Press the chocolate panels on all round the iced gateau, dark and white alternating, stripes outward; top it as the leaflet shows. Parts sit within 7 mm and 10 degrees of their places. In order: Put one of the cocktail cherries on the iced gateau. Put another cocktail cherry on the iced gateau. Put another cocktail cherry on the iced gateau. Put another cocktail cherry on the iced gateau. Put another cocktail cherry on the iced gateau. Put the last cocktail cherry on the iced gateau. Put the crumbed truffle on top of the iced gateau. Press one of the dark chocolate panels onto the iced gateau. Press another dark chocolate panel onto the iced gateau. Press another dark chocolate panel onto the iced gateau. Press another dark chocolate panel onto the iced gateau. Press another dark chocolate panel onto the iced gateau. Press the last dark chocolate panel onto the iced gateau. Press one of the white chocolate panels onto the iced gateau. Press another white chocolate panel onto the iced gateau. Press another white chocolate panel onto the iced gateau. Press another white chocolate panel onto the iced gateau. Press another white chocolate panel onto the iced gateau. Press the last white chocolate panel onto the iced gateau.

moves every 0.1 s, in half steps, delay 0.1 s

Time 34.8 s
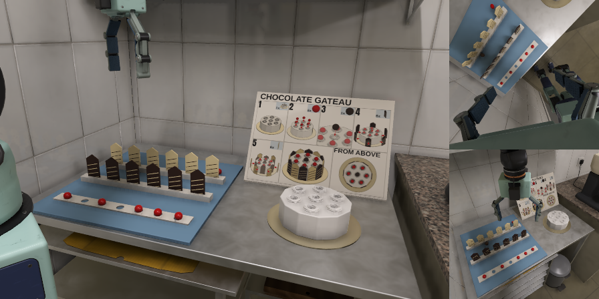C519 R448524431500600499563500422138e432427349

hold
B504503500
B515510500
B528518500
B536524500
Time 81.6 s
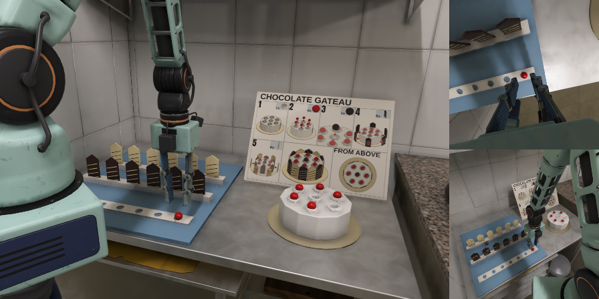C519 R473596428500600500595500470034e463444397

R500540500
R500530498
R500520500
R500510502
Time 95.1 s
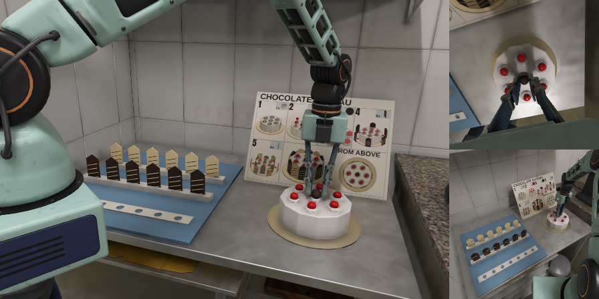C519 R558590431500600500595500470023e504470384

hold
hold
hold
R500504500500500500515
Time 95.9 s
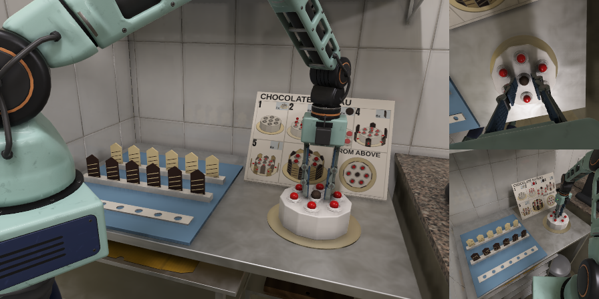C519 R558591431500600500596500470038e504470384

R500500500
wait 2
R496468501500502500500
R485438505500510500500
R445440519500534500500
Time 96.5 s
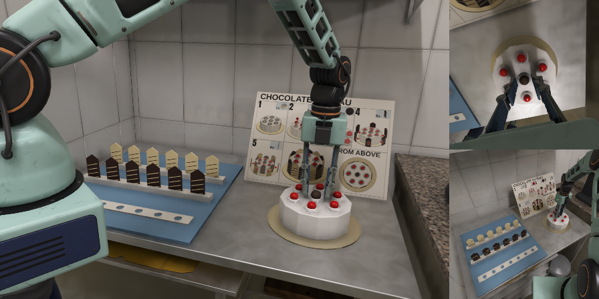C519 R558589432500600500595500470038e503468384

R404464531500558500500
R383478539500570500500
R379486540500574502500
R377492539500574502500
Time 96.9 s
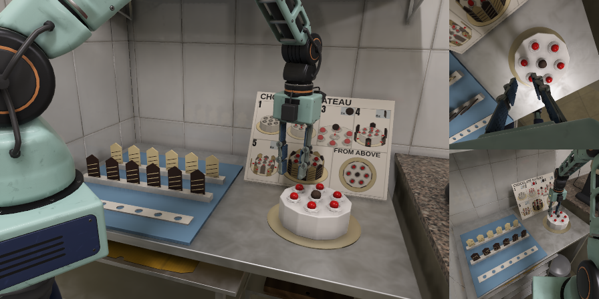C519 R540579438501600500577500437038e490456388

R375494541500576502500
R375492541502576502500
R377494539502576502500
R379496540500576502500
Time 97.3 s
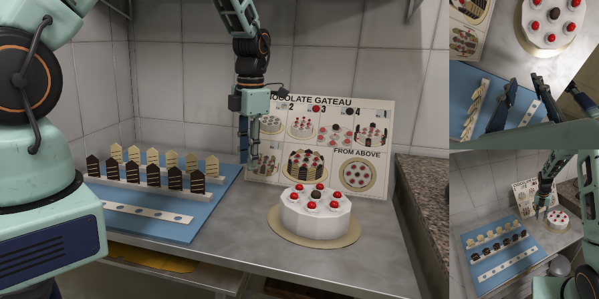C519 R513577446500600500532500405038e472448395

R383500539500572502500
R405508531500558502500
R430512522500544500500
R467508511500524500500
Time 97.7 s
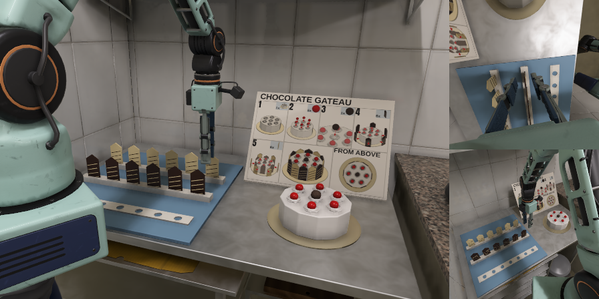C519 R488577454500600500480500402038e456445401

R489504504
hold
hold
R498520502500500500474
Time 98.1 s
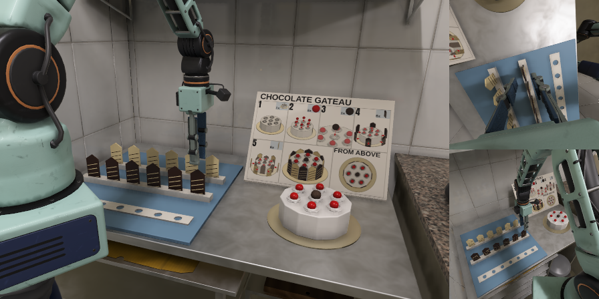C519 R484579456500600500470500405038e454445402

R498540502
R498544502
R500538500
R500528500502498500500
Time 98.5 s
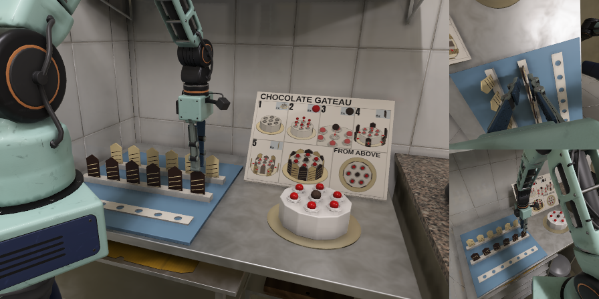C519 R483585456500600499469500405015e455449406

R500520500
R500510500
hold
hold
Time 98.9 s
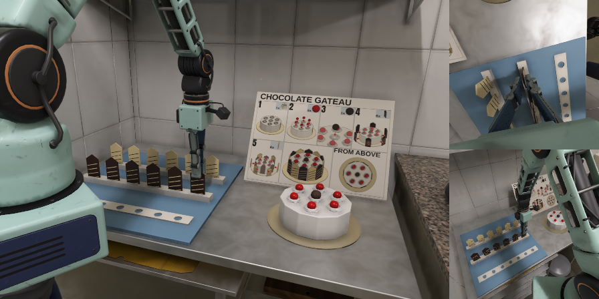C519 R483590456500600500470500405012e456451408

R500500500500500500488
hold
hold
hold
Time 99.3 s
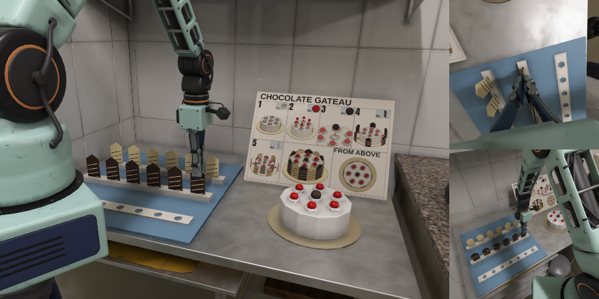C519 R483590456500600500470500405004e456451408

hold
hold
R500494500
R500464500
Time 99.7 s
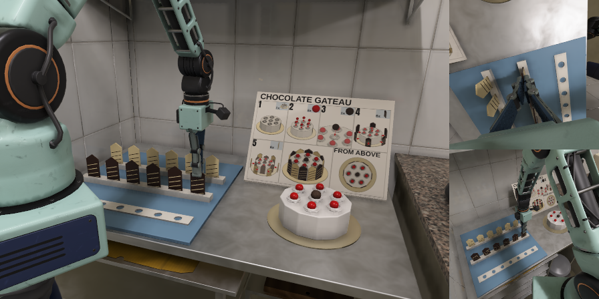C519 R483590456500600500470500405003e456451408

R504430499500498500500
R528406492500484500500
R558398486498468500500
R592420479498450502500
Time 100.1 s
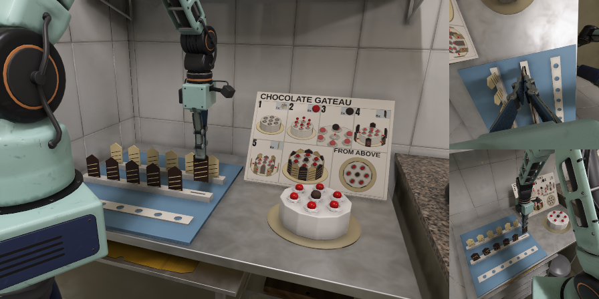C519 R488574455501600501479501402003e455444401

R614450475498436502500
R629474472498428502500
R633490469500426500500
R633498469500426498500
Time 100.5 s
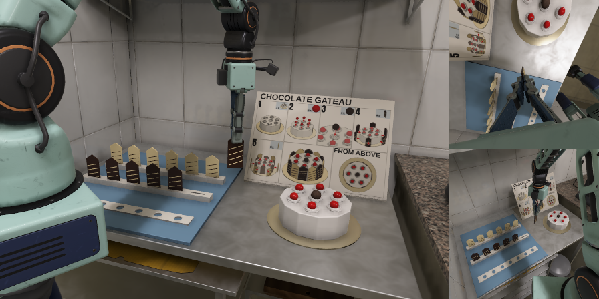C519 R512563449499600500527500404003e466443393

R629502470500426498500
R633502471500424500500
R633502471500424500500
R629502472500426498500
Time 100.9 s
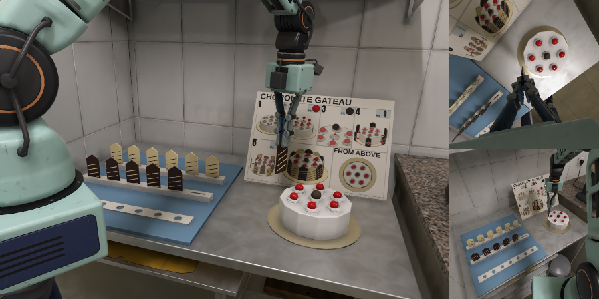C519 R541564443498600499574501432003e484452390

R629500472502424498500
R633504471502424498500
R629508472500428498500
R605512477500440498500
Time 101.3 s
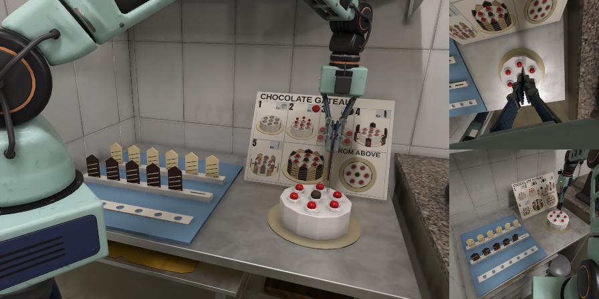C519 R569564436498600500598502482003e501467386

R577516486500456498500
R538510494501476496500
R510502500
hold
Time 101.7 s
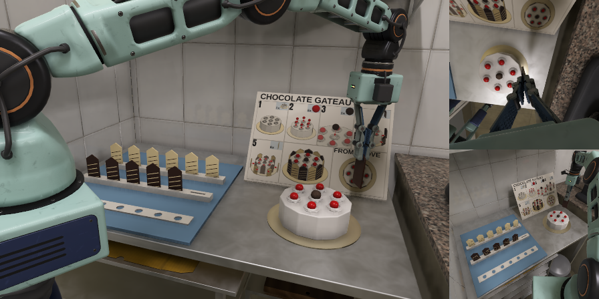C519 R583567433498600500600502509003e511486386

R500500502
hold
R500506500
R498530500500500502500
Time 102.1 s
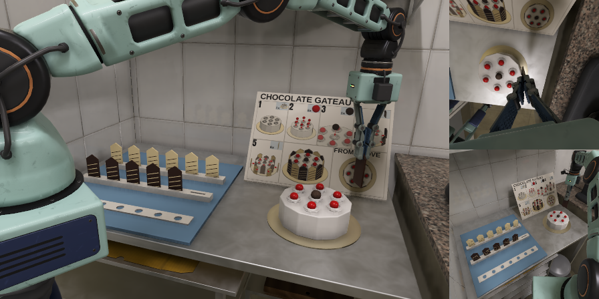C519 R583567434499600500600501509003e510485386

R496560499499500504500
R498580502
R498584502
R494576501
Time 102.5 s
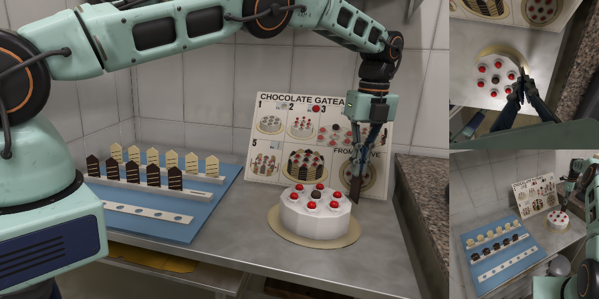C519 R582580433497600499600503509003e512491387

R496556501502500500500
R494532499
R494514499500500500500
R492502500
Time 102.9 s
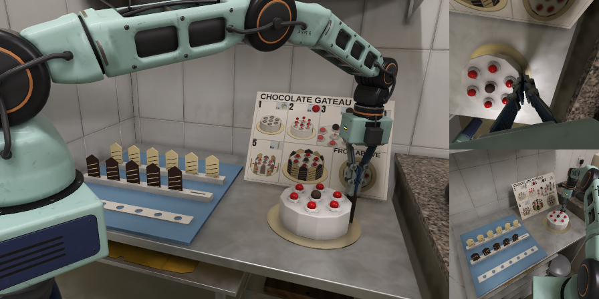C519 R581591433496600500600504509003e513495387

R492500500
R492498498
R494498499
R496500499
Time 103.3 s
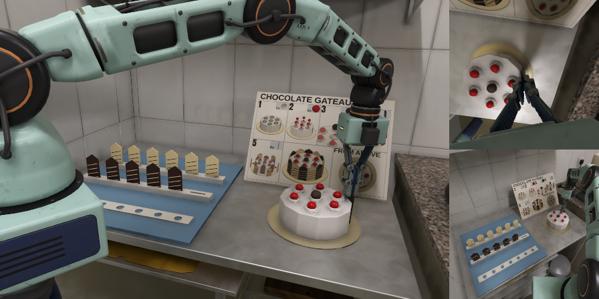C519 R579591433497600500600503509003e512492387

hold
hold
R496500499500500500510
R496500499500500500506
hold
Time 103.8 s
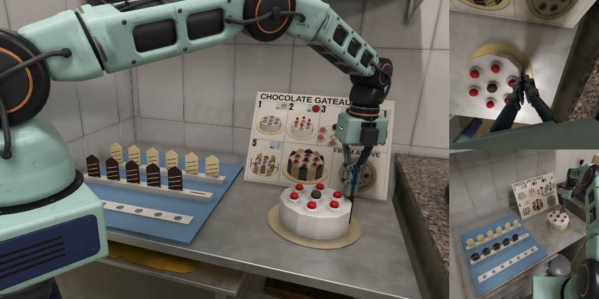C519 R579591433498600500600502509004e512491387

hold
hold
hold
R502468500
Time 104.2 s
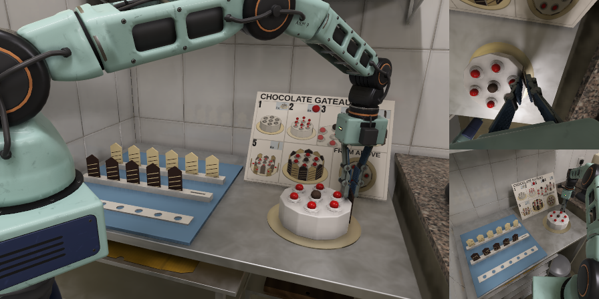C519 R579591433497600500600503509012e512491387

R493440505500496500500
R452440514500484500500
R405462523500472500500e464404486
R384478528500466500500
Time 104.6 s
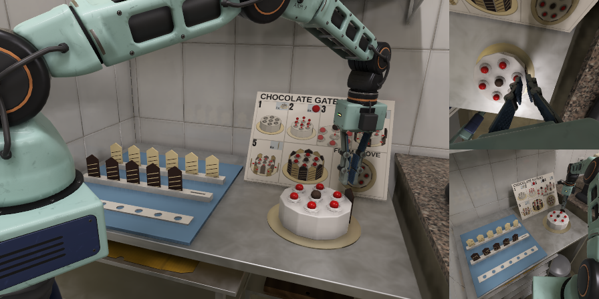C519 R572581435497600500598503517012e507477385

R380488528500464500500
R377494529500462500500
R379494530500464500500
R377494531500464502500
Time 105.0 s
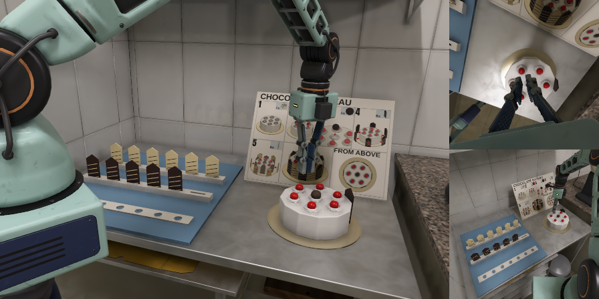C519 R549579441499600500591501540012e499464384

R377496531500464502500
R377496529500464502500
R380496528500464500500
R379496530502464500500
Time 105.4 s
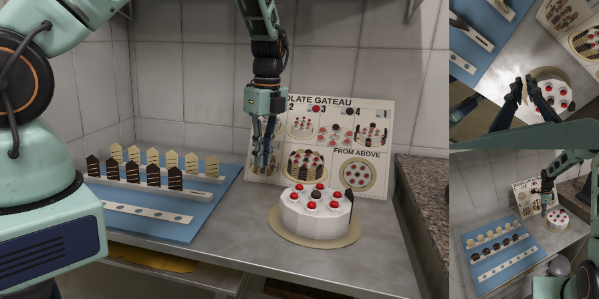C519 R519577448499600500575501566012e487453387

R375496531500464502500
R381496530500464502500
R379496532500464500500
R377498529500464500500
